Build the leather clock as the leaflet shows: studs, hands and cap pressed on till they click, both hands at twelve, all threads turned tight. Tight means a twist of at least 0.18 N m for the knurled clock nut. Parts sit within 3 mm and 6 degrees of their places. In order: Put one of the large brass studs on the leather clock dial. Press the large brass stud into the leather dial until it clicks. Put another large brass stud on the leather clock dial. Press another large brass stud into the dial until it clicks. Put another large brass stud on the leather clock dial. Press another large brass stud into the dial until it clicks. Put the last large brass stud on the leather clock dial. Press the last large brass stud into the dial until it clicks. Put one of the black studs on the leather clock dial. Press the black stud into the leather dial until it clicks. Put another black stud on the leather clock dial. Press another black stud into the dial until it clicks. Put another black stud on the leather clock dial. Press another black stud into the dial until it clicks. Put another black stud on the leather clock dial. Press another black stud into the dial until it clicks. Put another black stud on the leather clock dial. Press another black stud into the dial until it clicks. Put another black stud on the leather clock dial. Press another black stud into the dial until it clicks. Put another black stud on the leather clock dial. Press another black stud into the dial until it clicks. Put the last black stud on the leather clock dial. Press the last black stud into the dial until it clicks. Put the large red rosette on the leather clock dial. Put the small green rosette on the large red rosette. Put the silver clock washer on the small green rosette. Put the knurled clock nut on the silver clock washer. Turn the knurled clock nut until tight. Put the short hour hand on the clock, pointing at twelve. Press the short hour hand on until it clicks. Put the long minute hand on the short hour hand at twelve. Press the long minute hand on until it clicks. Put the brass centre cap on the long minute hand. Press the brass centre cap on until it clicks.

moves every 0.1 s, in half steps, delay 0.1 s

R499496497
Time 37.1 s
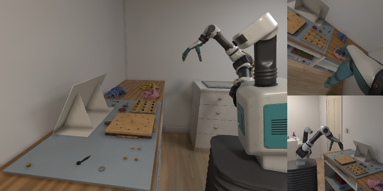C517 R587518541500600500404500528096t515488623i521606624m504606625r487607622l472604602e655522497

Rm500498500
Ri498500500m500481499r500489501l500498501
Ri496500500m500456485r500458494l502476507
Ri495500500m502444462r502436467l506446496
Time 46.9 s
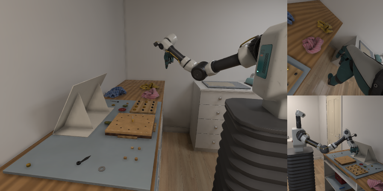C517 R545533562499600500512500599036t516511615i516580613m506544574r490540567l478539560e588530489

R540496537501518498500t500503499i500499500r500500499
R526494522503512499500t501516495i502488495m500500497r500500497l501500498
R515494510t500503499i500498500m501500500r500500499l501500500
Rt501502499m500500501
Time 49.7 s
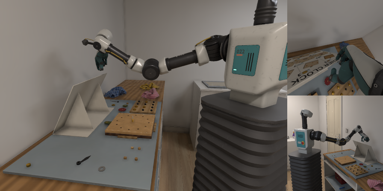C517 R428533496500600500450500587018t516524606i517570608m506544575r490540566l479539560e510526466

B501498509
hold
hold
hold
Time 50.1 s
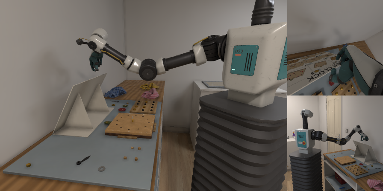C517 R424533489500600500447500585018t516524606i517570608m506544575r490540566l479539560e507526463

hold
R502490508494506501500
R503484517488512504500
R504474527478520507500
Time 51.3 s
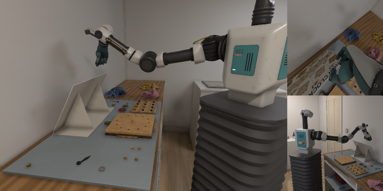C517 R424526503478592468478527594018t516524606i517570608m506544575r490540566l479539560e508516476

R506496509492510504500
R504498505496506502500
hold
hold
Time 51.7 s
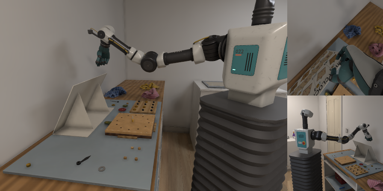C517 R424526505470588463485534593018t516524606i517570608m506544575r490540566l479539560e510516479

hold
hold
hold
R507496497
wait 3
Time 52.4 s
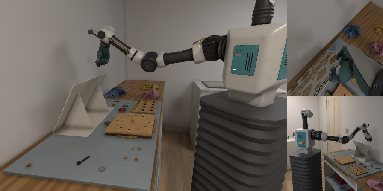C517 R424526505470588463485534593018t516524606i517570608m506544575r490540566l479539560e510517480

R507498476505494506500
R510502449512490511500
R516506416520484516500
R521512394525478520500
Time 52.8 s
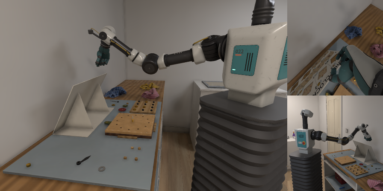C517 R424526501468588465481530594018t516524606i517570608m506544575r490540566l479539560e512521482

R530524378525474520500
R541536376520474516500
R549546381514474512500
R555556390507474507500
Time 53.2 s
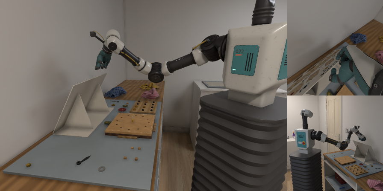C517 R429531480462589475464510593018t516524606i517570608m506544575r490540566l479539560e520534485

R557568401503476502500
R556582410501480498500
R547598423500488490500
R536610437498494484500
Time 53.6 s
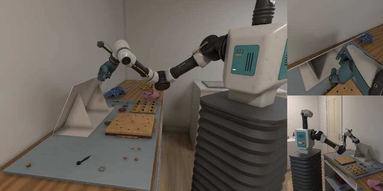C517 R440545460463589473450505586018t516524606i517570608m506544575r490540566l479539560e528547484

R519620447500500478500
R509624451504504473500
R506618441506504473500
R512610426508504474500
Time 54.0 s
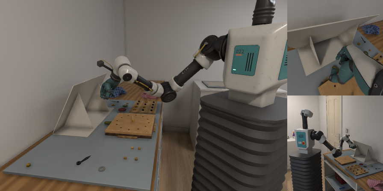C517 R445568449476593472450512586018t516524606i517570608m506544575r490540566l479539560e534561468

R520592407511506481500
R521572391515510486500
R511542384519518486500
R499516384520524485500
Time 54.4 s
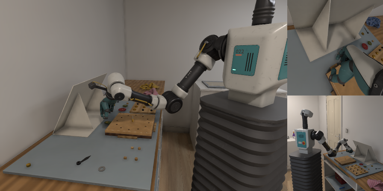C517 R448588433489597480455513589018t516524606i517570608m506544575r490540566l479539560e537567442

R491492400522522486500
R489482417521516487500
R492478444516510491500
R496482463512508493500
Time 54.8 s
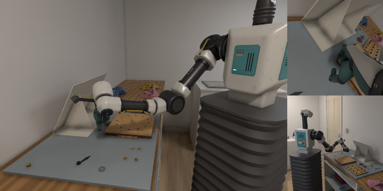C517 R447590414496600493468505595018t516524606i517570608m506544575r490540566l479539560e531556418

R501488481
hold
hold
hold
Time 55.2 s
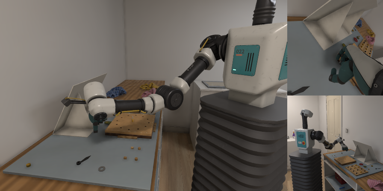C517 R446587408500600500472500596018t516524606i517570608m506544575r490540566l479539560e528550412

hold
hold
R502496501
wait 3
B498499497
B493496485
B485490468
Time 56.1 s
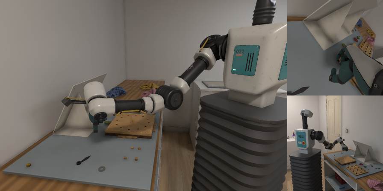C517 R446587409500600500473500596018t516524606i517570608m506544575r490540566l479539560e528550412

B477485452
B471482441
B468481434
R503496499 B468481433
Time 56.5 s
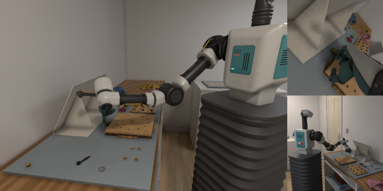C517 R452587439500600500485500599018t516524606i517570608m506544575r490540566l479539560e534550432

B470482438
B475485447
B482489461
B490494478
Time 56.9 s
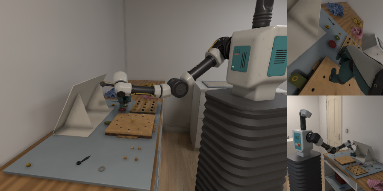C517 R468587481500600500503500600018t516524606i517570608m506544575r490540566l479539560e546549458

hold
hold
hold
hold
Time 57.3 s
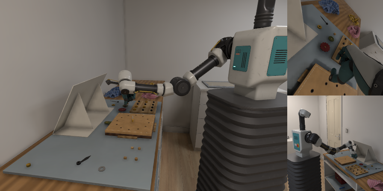C517 R471587488500600500507500600018t516524606i517570608m506544575r490540566l479539560e550549463

hold
hold
hold
hold
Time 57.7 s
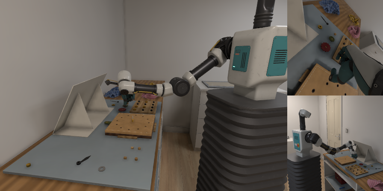C517 R471587488500600500507500600018t516524606i517570608m506544575r490540566l479539560e550550464

hold
R514504519
R528510541
R543520568
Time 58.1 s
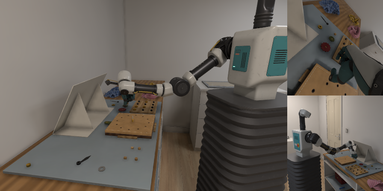C517 R472587489500600500507500600018t516524606i517570608m506544575r490540566l479539560e550550464

R550524580
R551526581
R543526568
R528528544
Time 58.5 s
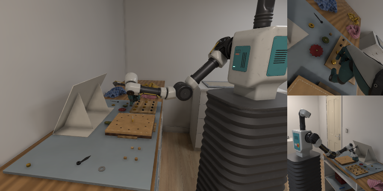C517 R480593504500600500507500600018t516524606i517570608m506544575r490540566l479539560e558560475

R515528520
R506522502
R503514499
hold
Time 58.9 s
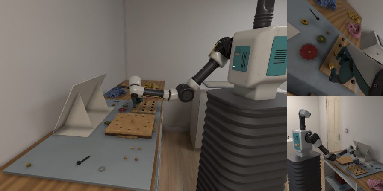C517 R484598510500600500507500600018t516524606i517570608m506544575r490540566l479539560e562563479

hold
hold
hold
R499508494
R498518492t501505500i501495500
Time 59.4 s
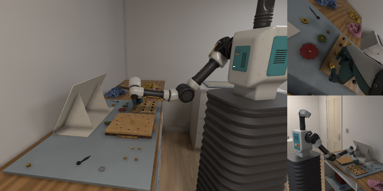C517 R484600510500600500507500600018t516524606i517570608m506544575r490540566l479539560e562563479

R498520492
R501516496i501495500
R501508498i500495500
Rt500501500i500495500
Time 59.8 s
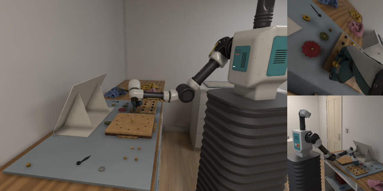C517 R483604509500600500507500600011t517528606i518566608m506544575r490540566l479539560e562563478

Rt500501500i500495500
Rt500499500i500499500
Rt500501499i500498498m500500498r500500499l500500499
Rt501504498i501496497m500500497r500500497l501500497
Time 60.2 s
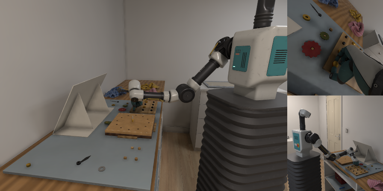C517 R483604509500600500507500600010t517528606i518563608m506544575r490540566l479539560e562563478

Rt501505498i501495497m500500497
Rt501506498i501494498m500500497r500500497
Rm500500497r500500497l501500497
Rt500505498i501493498m500500497
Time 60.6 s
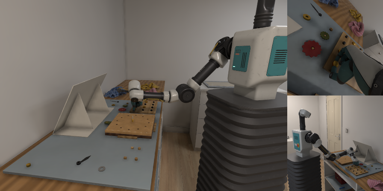C517 R483604509500600500507500600008t518530606i518563607m506544571r490540563l479539557e562563478

Rm500500497r500500497
R503494499m500500497r500501497l500500498
R503490499
R503484499m500500497r500501497l500501498
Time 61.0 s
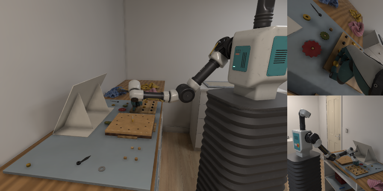C517 R483604509500600500507500600008t518530606i518563608m506544567r490540560l479539554e562563478

R501478498
R501468496
R501452496500498500500m500501498r500501499l500501499
R493446478500490500500
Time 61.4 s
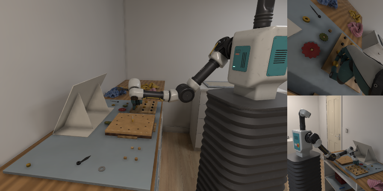C517 R483602509500600500507500600008t518530606i518563608m506544565r490541557l479540552e562563478

R480450448500476500500
R466466411500464500500t499504498r499501499l500501499
R458478391500454500500
R453488381500450500500
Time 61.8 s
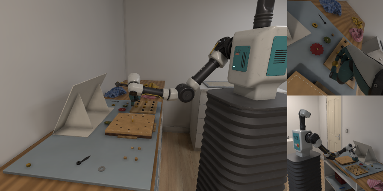C517 R480593503500600500497500600008t518530606i518563608m506545563r490542557l478541551e560561473

R451492380500448500500
R450494381502448501500
R454494386501450503500
R459496397499456502500
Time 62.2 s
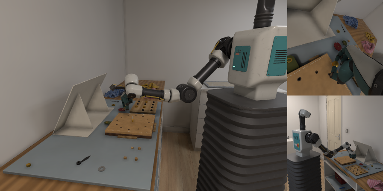C517 R469591477501600500460500592008t517530606i518563608m506545563r490542556l478542551e558558459

R466496411499462502500
R476500435500472500500
R487506459499482502500
R495512479
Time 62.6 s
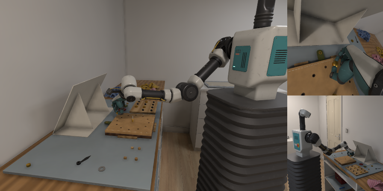C517 R462591460500600500437500578008t517530606i518563608m506545563r490542556l478542551e557553451

R500512493
R501508498
hold
R503498499500500500500
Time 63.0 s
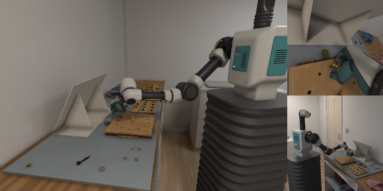C517 R461593457500600500435500576008t517530606i518563608m506545563r490542556l478542551e557553450

hold
hold
R504504498
R505512496
R506516495
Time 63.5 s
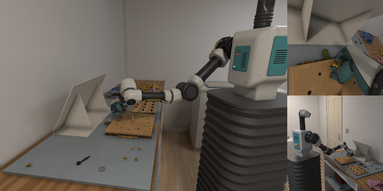C517 R461594457500600500435500576008t517530606i518563608m506545563r490542556l478542551e557553450

R505512496
R504510498
R503508499
hold
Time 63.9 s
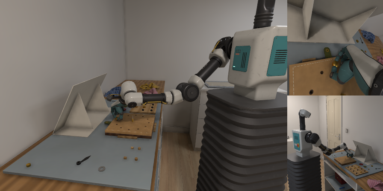C517 R461598457500600500435500576008t517530606i518563608m506545563r490542556l478542551e557554450

hold
hold
R501502498t500503498i501494497
R501506498t500501499i500498499
R503506499t500499500i500501500
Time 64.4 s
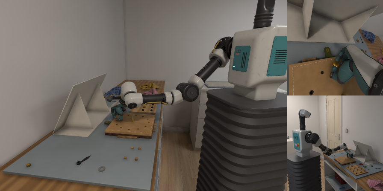C517 R461599457500600500435500576008t517530606i518563608m506545563r490542556l478542551e557554450

R503500499t500496500i500503500
Rt499494501i499505500
R501494498t499493500i499508499m500499505r500500503l500498504
R503482495t499496500i499505499m500498507r500499504l500499503
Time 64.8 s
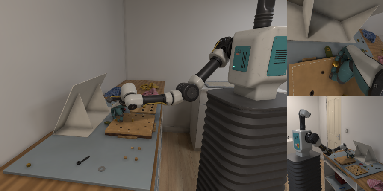C517 R461600457500600500435500576013t517527606i517566608m506545563r490542556l478542551e558554451

R507468493t500499500m500498508r500498507l501498506
R517472482m500500506r500500504
R527488475i500499500m500501504r500500504l500500503
R524504475m500501503r500500502l500500502
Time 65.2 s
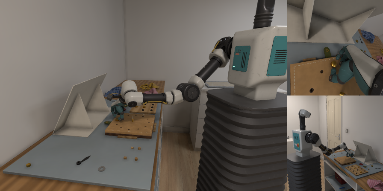C517 R462596456500600500435500576018t517523607i517571607m506542571r490541561l478540555e558554450

R516514484r500500502l500500502
R507520493r500500502l501499502
R505526496
R508532496r500499501
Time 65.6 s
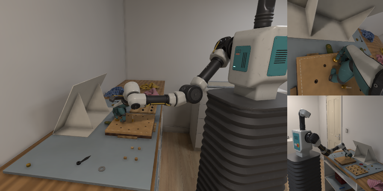C517 R465597452499600500435499576018t517524607i517570606m506543574r490541565l478539559e561556448

R508538496i499501503
R509538494i499502505
Ri499502506
Ri499503507
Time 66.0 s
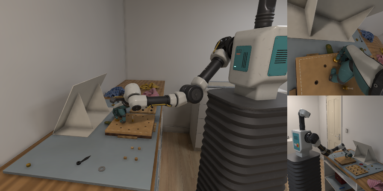C517 R465598453497600501435497576017t517524607i518569603m506543574r490540566l479539559e561556448

Ri498503508
Ri498503509
R507530493i498504509
R507526493i498505509
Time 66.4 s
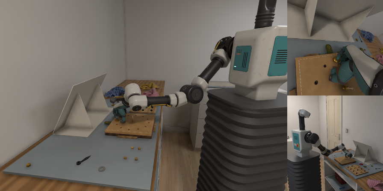C517 R465598453496600501435497576017t517524607i517568605m506543574r490540566l479539559e561556448

R507520493
R506512495i498506507
R507504497
R507496497
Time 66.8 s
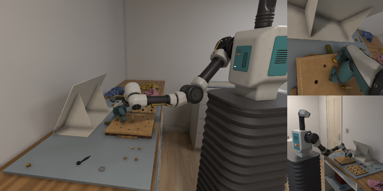C517 R465597452497600501435498576017t517524607i517569609m506544574r490540566l479539559e561556447

R508484506i499505503
R512472518
R523468545i500503500
R541478574i501497496
